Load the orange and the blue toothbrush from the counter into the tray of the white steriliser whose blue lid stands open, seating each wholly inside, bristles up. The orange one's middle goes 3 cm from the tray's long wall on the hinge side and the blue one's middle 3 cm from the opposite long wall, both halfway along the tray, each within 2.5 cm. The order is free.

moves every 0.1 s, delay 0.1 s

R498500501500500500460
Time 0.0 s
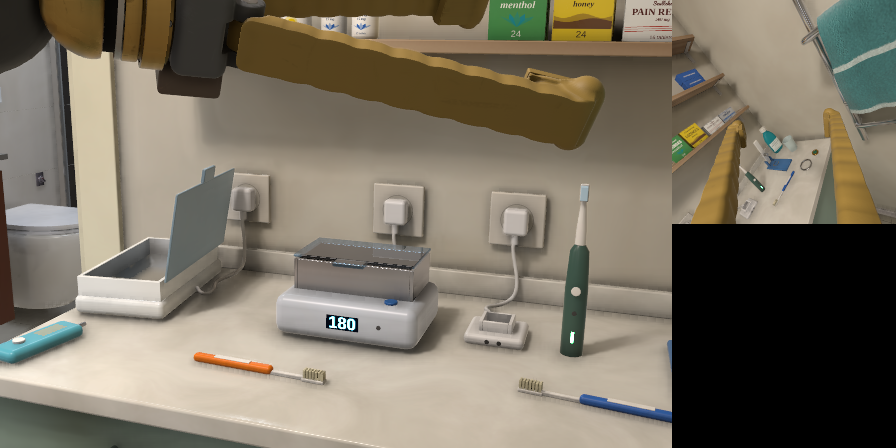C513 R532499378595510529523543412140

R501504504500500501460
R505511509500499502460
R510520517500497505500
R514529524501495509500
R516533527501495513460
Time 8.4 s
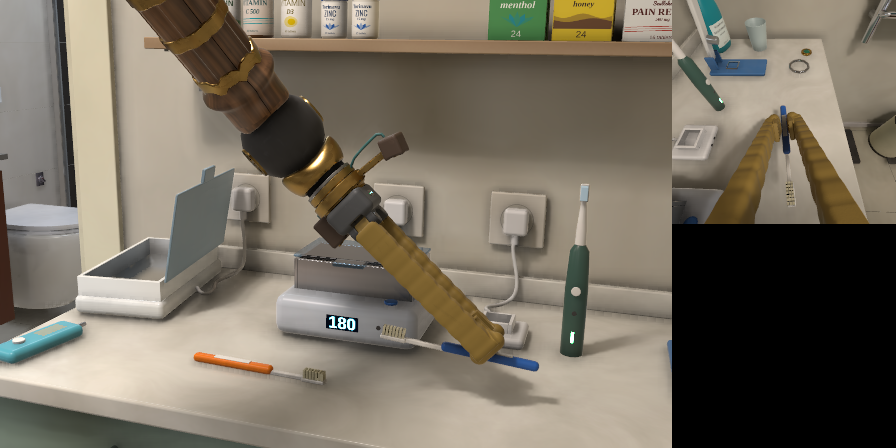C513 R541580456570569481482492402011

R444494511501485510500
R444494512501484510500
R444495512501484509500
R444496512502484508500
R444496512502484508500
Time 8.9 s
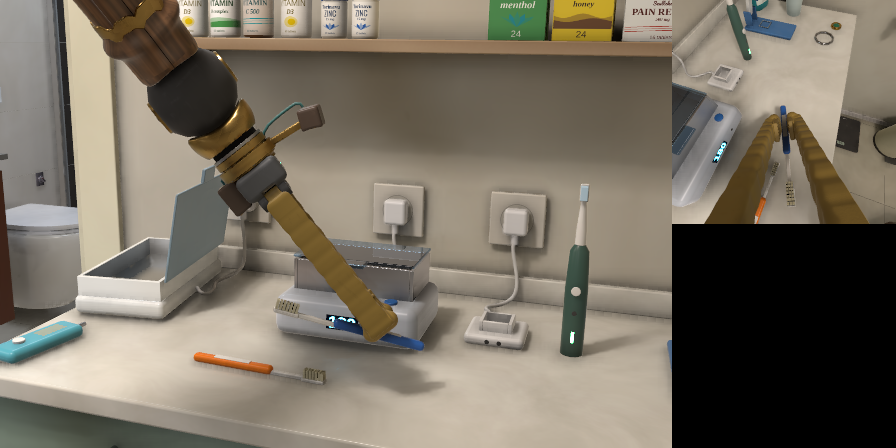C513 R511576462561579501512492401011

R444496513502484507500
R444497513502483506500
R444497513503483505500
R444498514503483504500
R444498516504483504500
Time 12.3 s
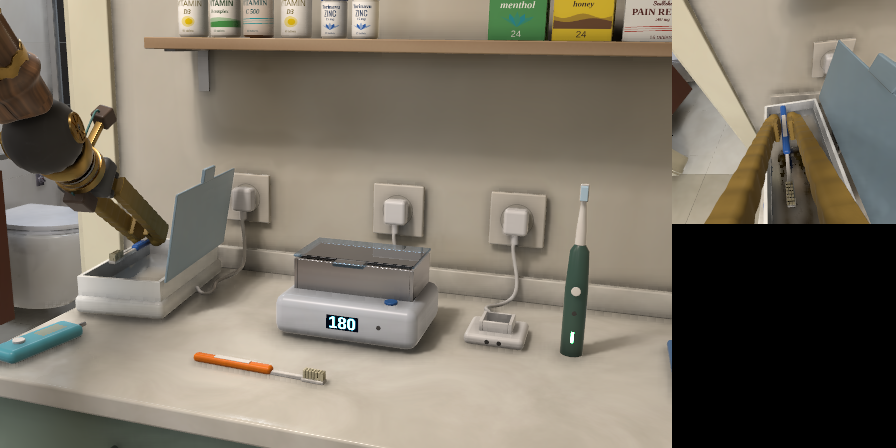C513 R426574558518557580597500477011

hold
R498508501
R498515501500498500500
R498519501
R498519501
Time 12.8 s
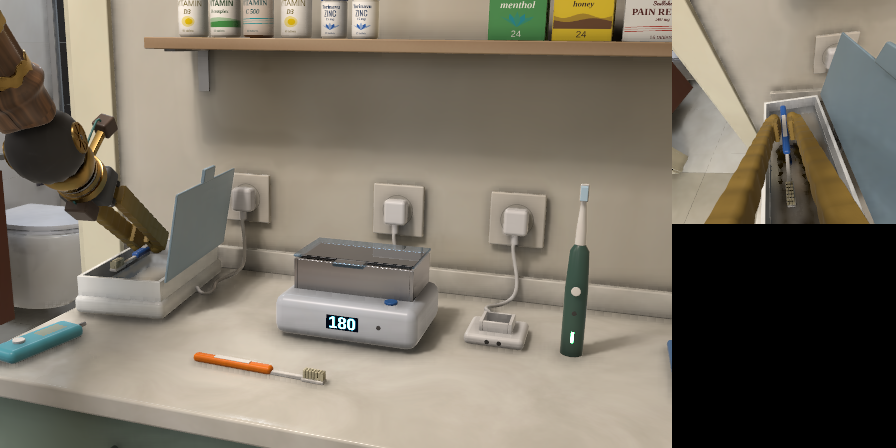C513 R425578558517557580598500479011

R499516500
R499511500
R499507500
hold
hold
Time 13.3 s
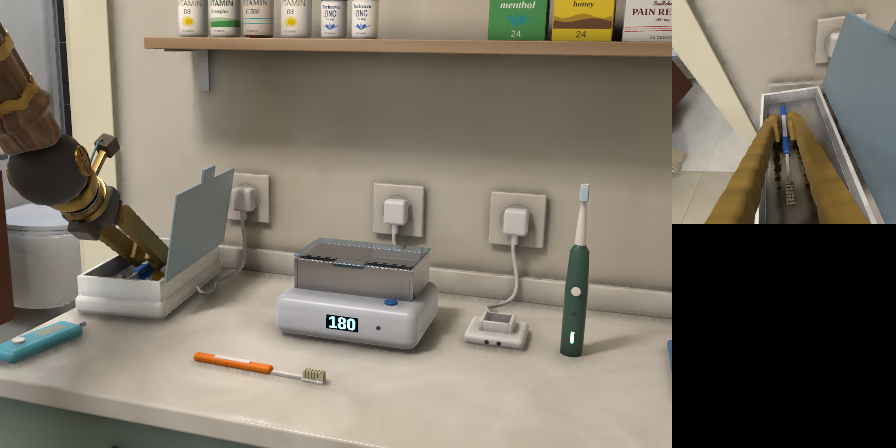C513 R425584558517557581598500479011

hold
R498501500500500499510
R498501500500500499507
hold
hold
hold
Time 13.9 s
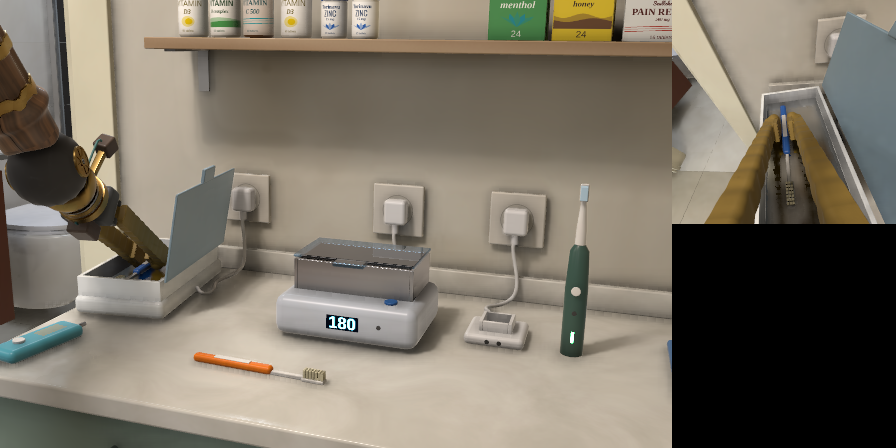C513 R425584558517557581598500479013

hold
hold
hold
R499491501
R499481500502500499500
R498477493
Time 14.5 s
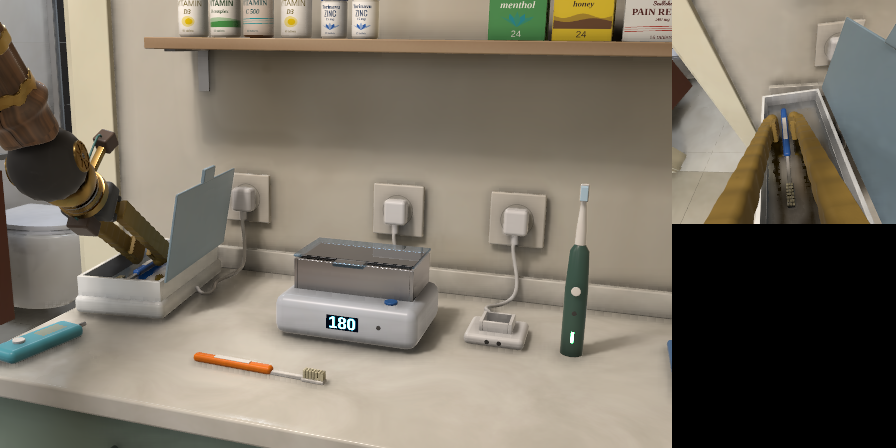C513 R426581558517556581598500479018

R497478485500502501500
R497482473497505505500
R497487464495508508500
R497494463492510510500
R497498468491512510500
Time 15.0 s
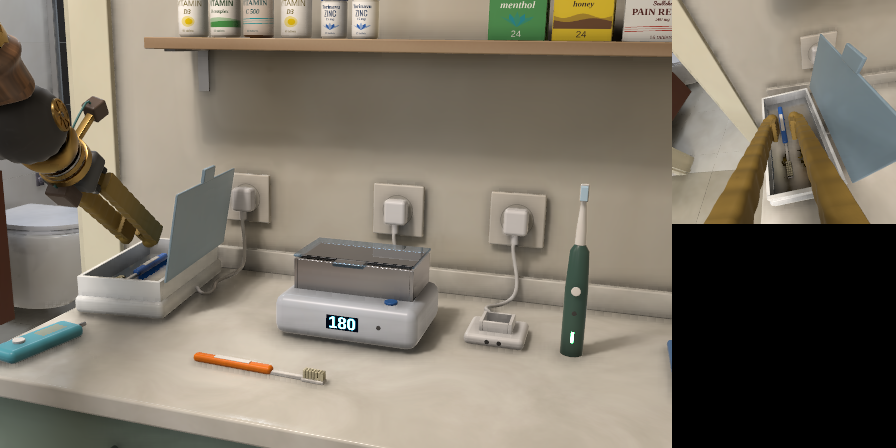C513 R425571545519561577595507471018

R498501472492512509500
R498503476492510507500
R498505479493509506500
R498505483495509504500
R498506486496507502500
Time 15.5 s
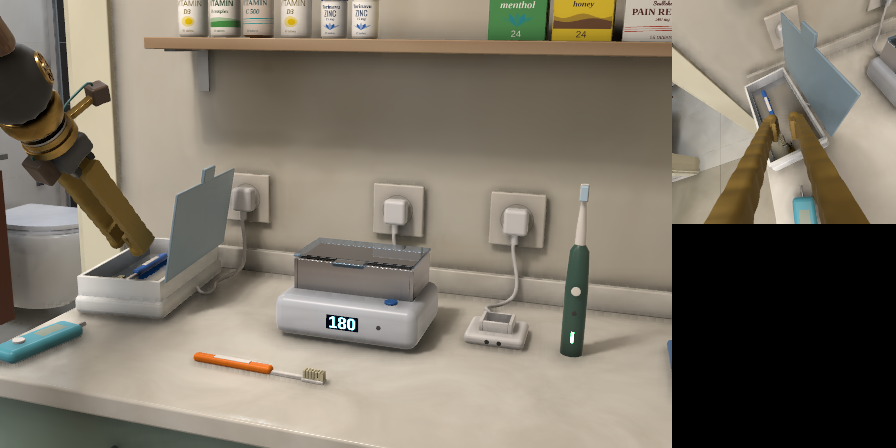C513 R426570531523573564586516451018

R497507489496506501500
R496507489496506501500
R496506489497506502500
R498506486497507503500
R501506484496509503500
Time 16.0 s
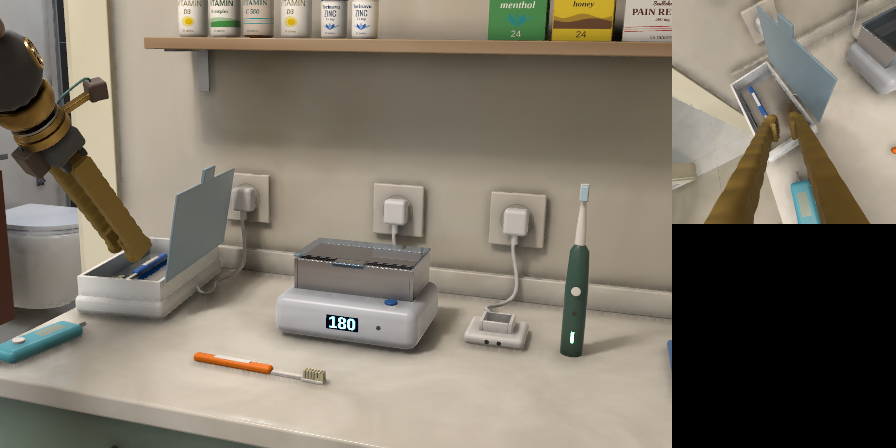C513 R427571524527578556579516440018

R503505483495510502500
R504504482495511501500
R507505478494514501500
R511506475493517501500
R513507475494518500500
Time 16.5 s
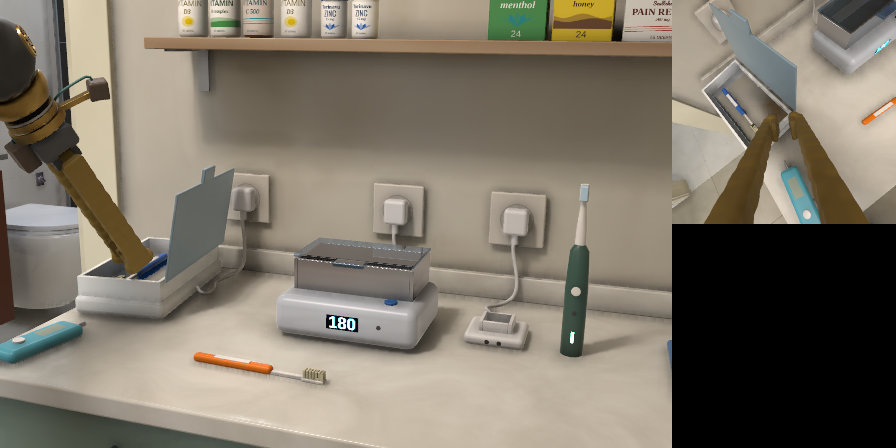C513 R431573513535584542563513423018

R514507477494518498500
R516507479494519497500
R518507480495519497500
R519507481496518496500
R519507482496518494500
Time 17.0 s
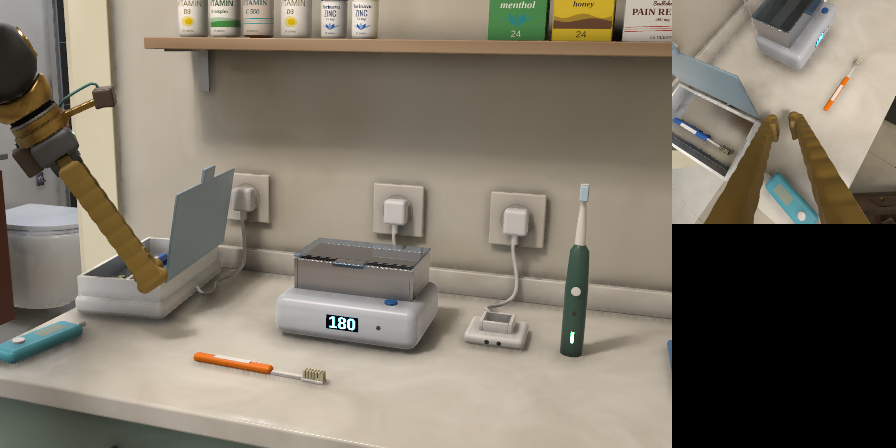C513 R440576501548586520533504406018

R519506483496518493500
R519506484497517492500
R520507485497517491500
R520506485498517491500
R520505485499516490500
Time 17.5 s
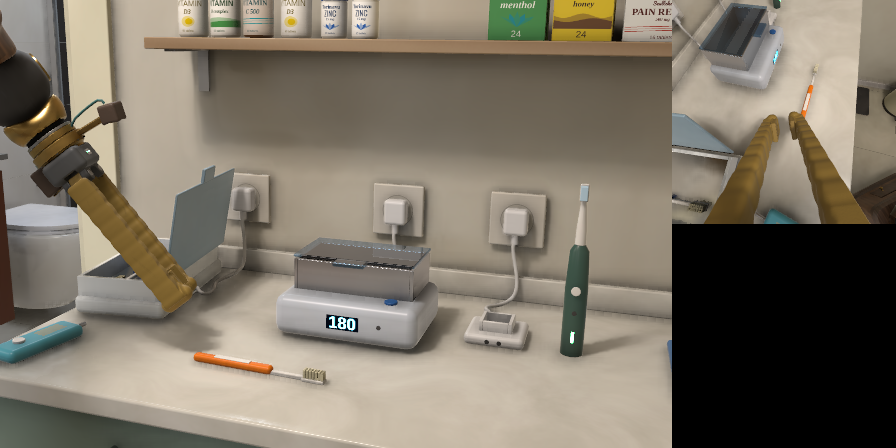C513 R452579491562579497500497400018

R520505485499516488500
R520506485499515488500
R522506483499514488500
R527508479499514489500
R528509478499512491500
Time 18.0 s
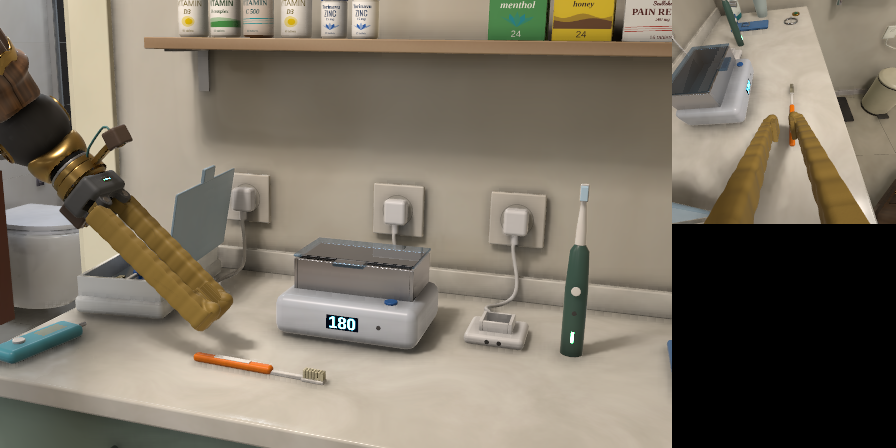C513 R465582482572565478471499404018

R523508482499508494500
R516506488499504497500
R507503495
hold
hold
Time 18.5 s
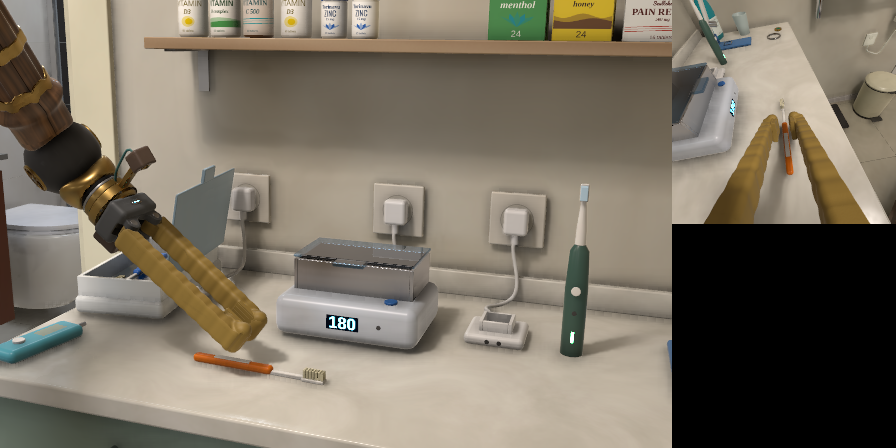C513 R474585475574560469461500408018

hold
R500508500500500500516
R501515500
R501515501
R500512501
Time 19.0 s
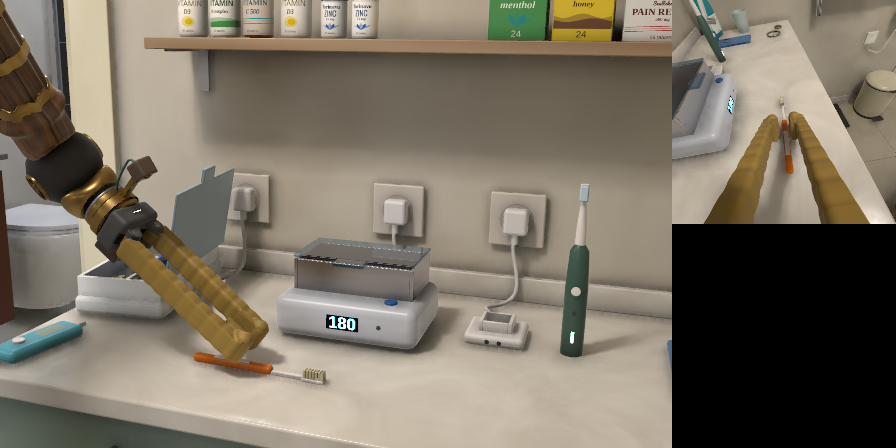C513 R475588475574560469461500408018

R499510500
R499509500
hold
hold
R499501500
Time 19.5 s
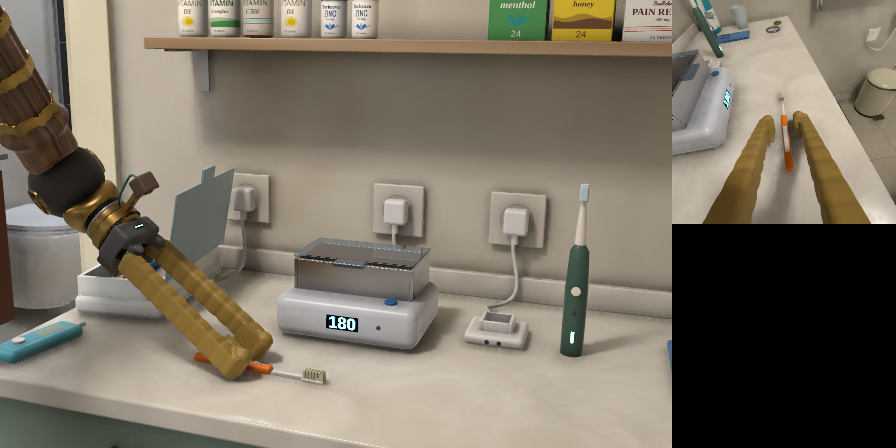C513 R475592475574560469461500408034

hold
R498501500500500500466
hold
hold
R499501501
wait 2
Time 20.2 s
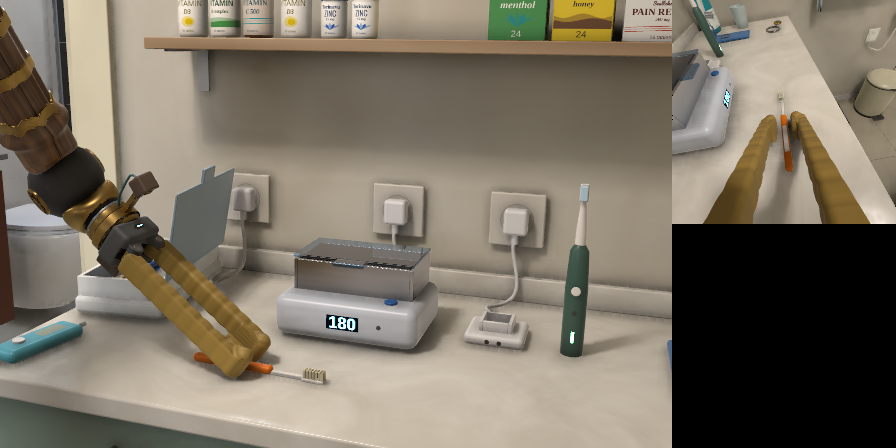C513 R475592475574560469462500408021

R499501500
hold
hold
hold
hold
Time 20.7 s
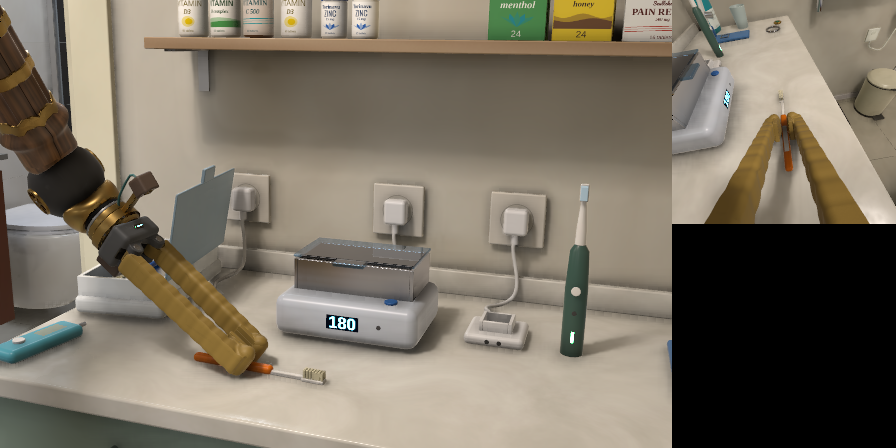C513 R475592475574560469461500408011

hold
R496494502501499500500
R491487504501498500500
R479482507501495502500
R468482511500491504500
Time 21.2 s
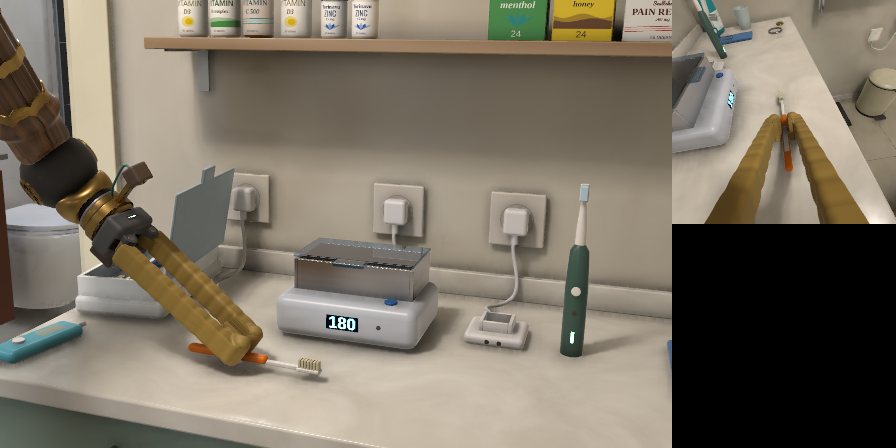C513 R472589476574561472464501407012

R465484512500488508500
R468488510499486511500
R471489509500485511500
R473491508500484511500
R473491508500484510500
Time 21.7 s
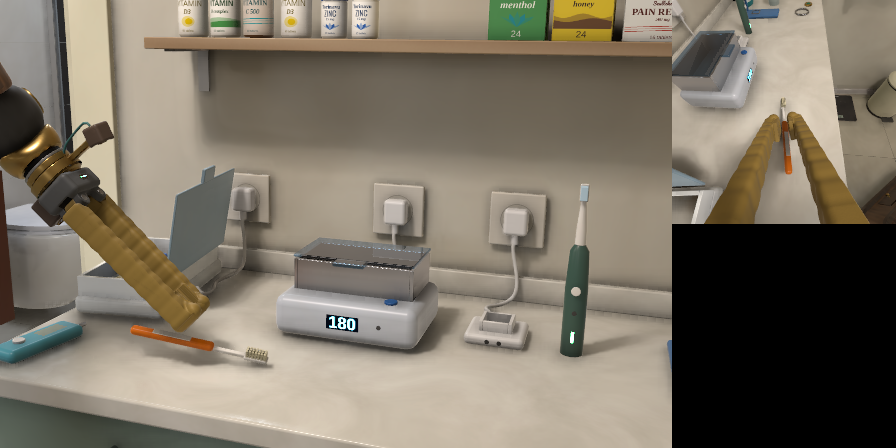C513 R455581481569572490489497401012

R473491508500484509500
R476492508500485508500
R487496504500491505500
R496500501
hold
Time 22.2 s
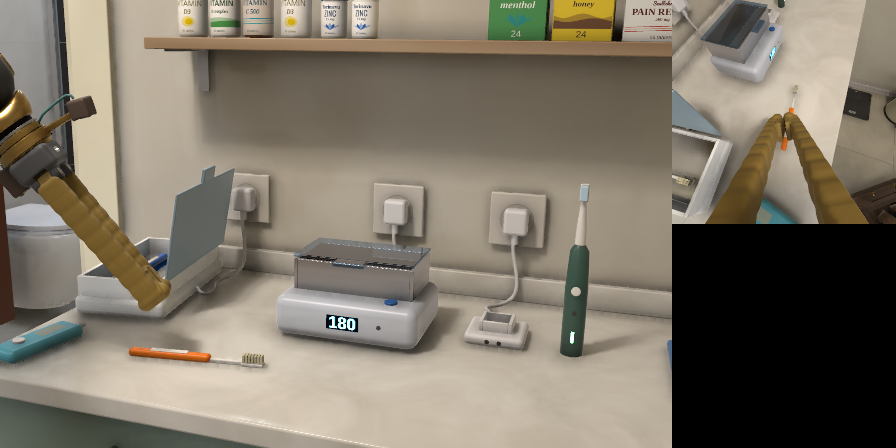C513 R445576485560580505513496401000

R500501500500501499534
R503504499500503497500
R506508498500506495500
R509510498501509492500
R511510498501512488500
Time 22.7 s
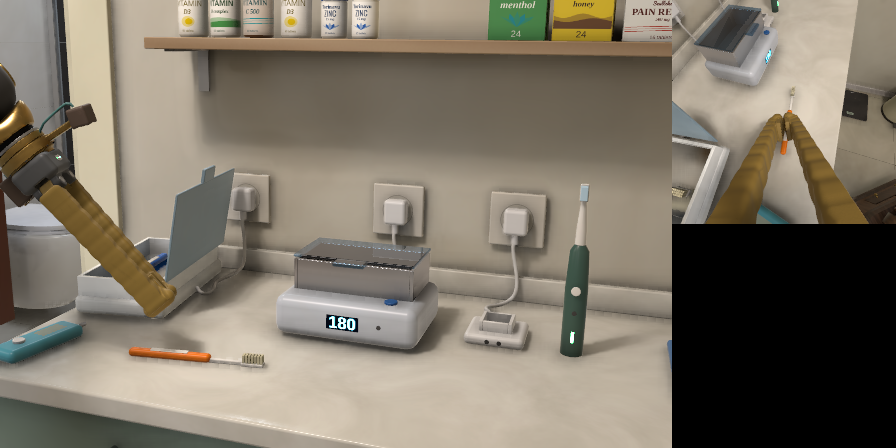C513 R447578484565576501506496400000

R511511497501514487500
R510510497501513488500
R510509497501510490500
R508509499500507492500
R504506500
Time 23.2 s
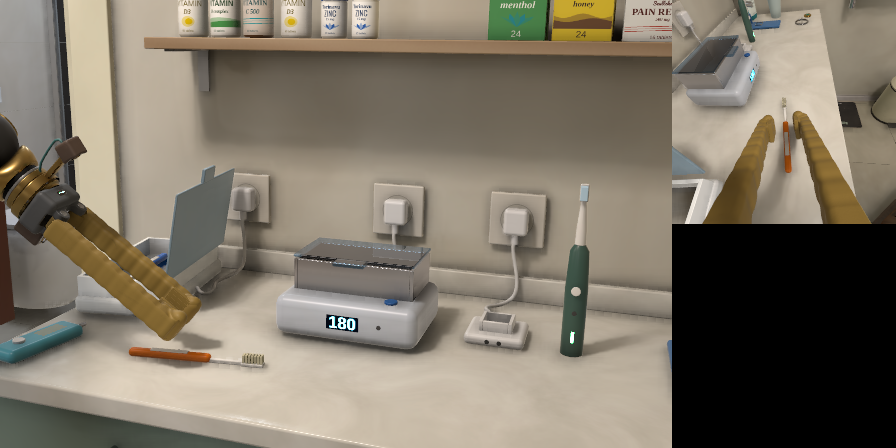C513 R453584482577562487484500401034

R500502500500501498500
hold
hold
R499508500
R499515500500501500500
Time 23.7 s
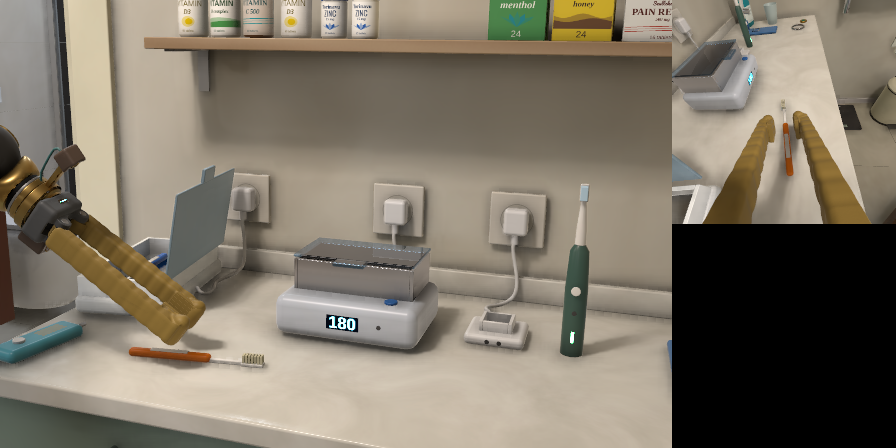C513 R454585482579560486482500402034

R499515500
R499511500
R499510500
R499510501
R499506501
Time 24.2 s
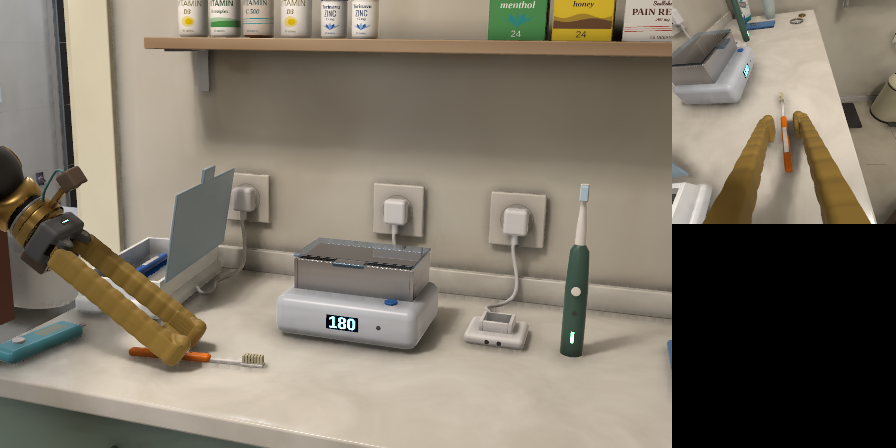C513 R454592482578560485481500402034

hold
hold
R499501500500500500466
hold
hold
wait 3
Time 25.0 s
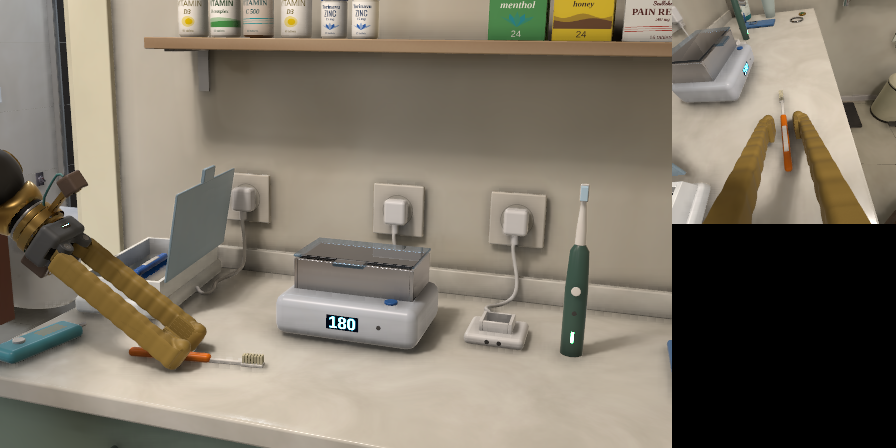C513 R454592482578560485481500402030

hold
hold
hold
hold
hold
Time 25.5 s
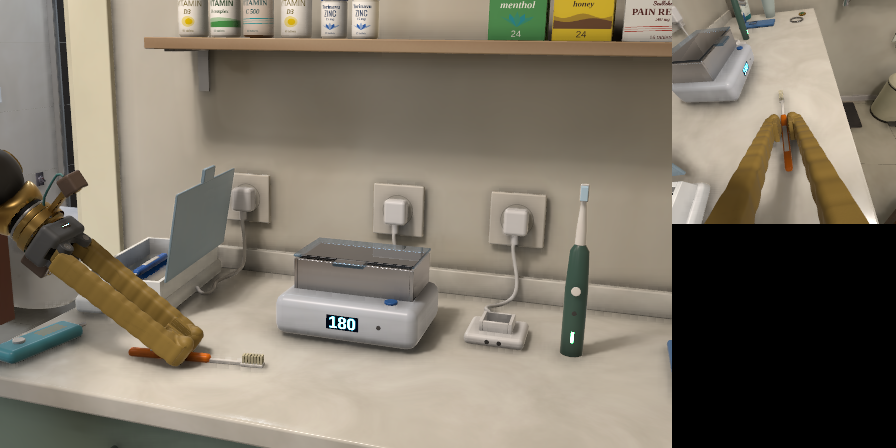C513 R454592482578560485481500402011

hold
hold
hold
R496494501
R491487501501499500500
R478483501501495502500
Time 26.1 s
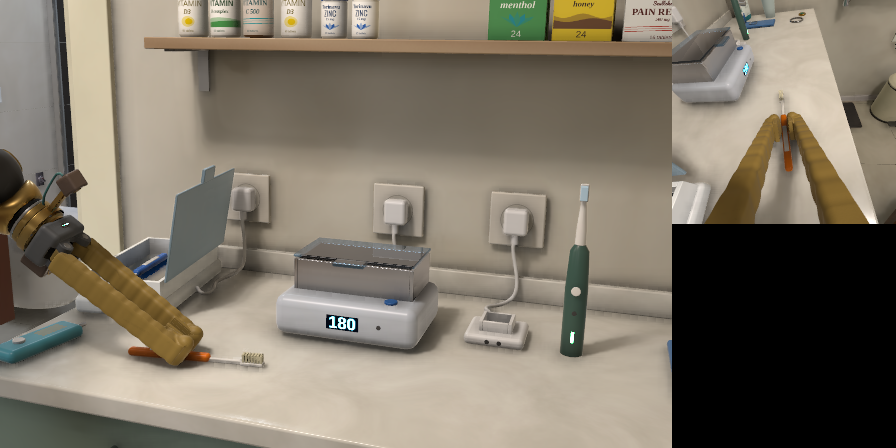C513 R454591482578560485481500402011

R467482502500491505500
R466483503498488508500
R469486504497487511500
R472487504498486512500
R474488506498485511500
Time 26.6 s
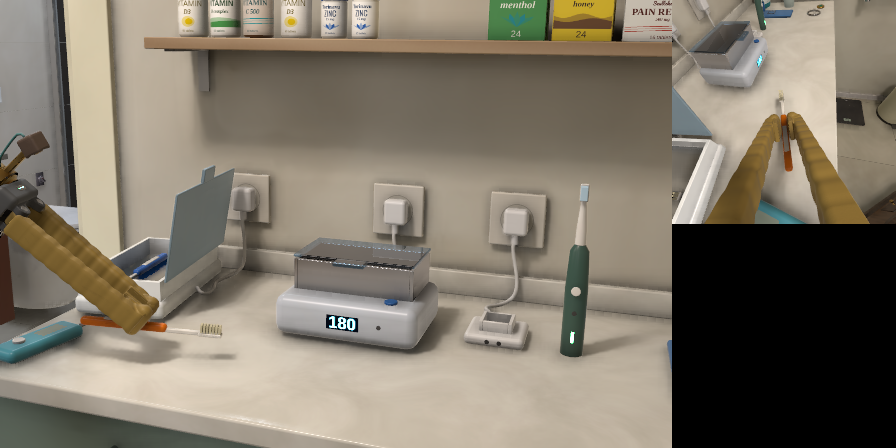C513 R439582483573568497498498400011

R475488506499484510500
R475488507500484509500
R475488509500483508500
R476488511500483507500
R477487513502483506500
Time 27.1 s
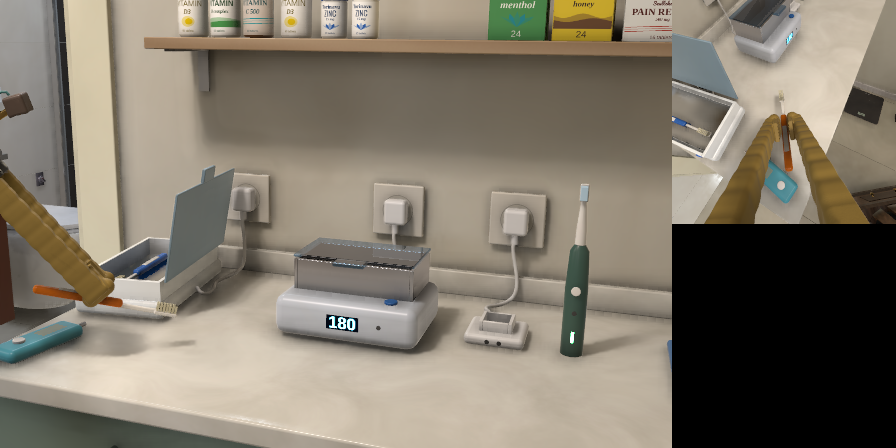C513 R425575487559579516529498404011

R479487516503482506500
R482488520503482504500
R484489524503482503500
R489491528504482502500
R494494530505482501500
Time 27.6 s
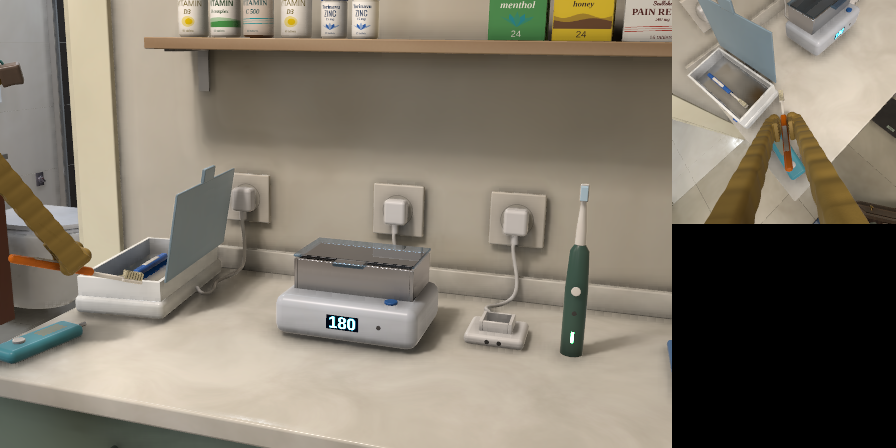C513 R415567497543583536559504419011

R499498532506482500500
R501502533506482500500
R505505533506483498500
R509506533507483496500
R512507532508483495500
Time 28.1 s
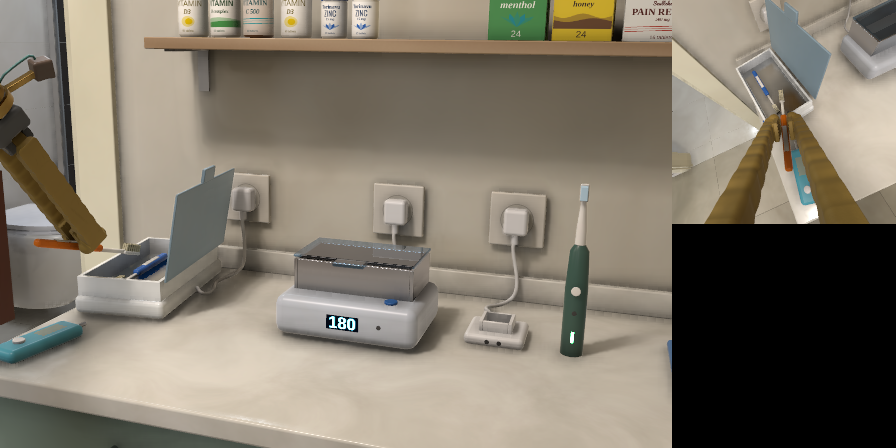C513 R415565514527579555582511444011

R514507532508484494500
R516508531509486492500
R519509531509487491500
R521513534508489492500
R523516534507492493500
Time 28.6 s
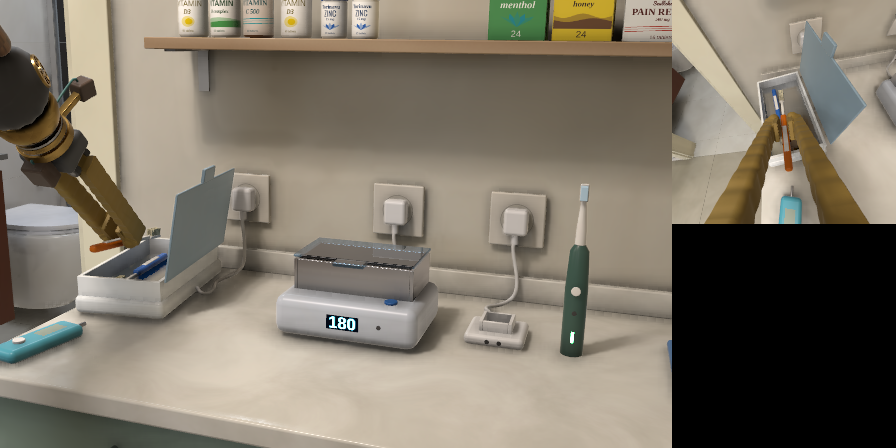C513 R424568532518567572596505472011

R519514528505496495500
R513511519
R506506510
R501504503
hold
